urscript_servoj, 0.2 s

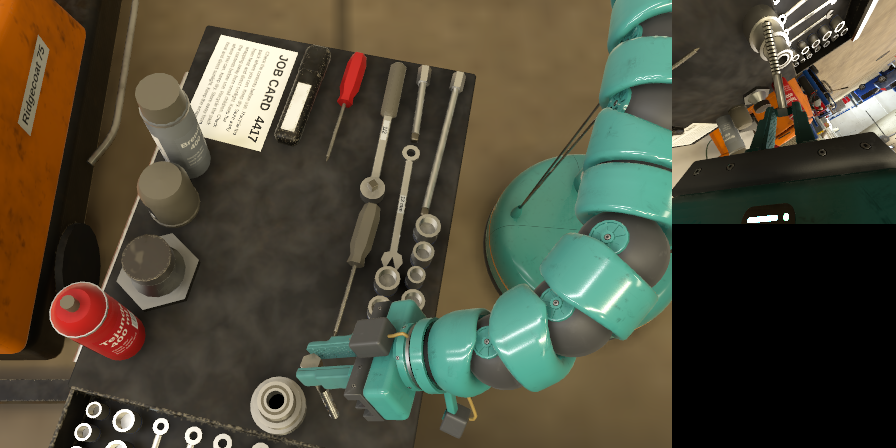R joints 11 37 -20 -6 -41 -24 -67, 893 -163 184, 52 -60 -61, 85 41 33, 23. Torso joints 719. Camera 954 -66 846, -27 -27 -92, -71 71 0
servoj([0.1868, 0.6437, -0.3487, -0.1115, -0.7074, -0.4173, -1.1778])
rq_move(202)
set_torso([0.719])

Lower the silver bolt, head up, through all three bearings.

servoj([0.1842, 0.6523, -0.3556, -0.1354, -0.8115, -0.3864, -1.2160])
rq_move(227)
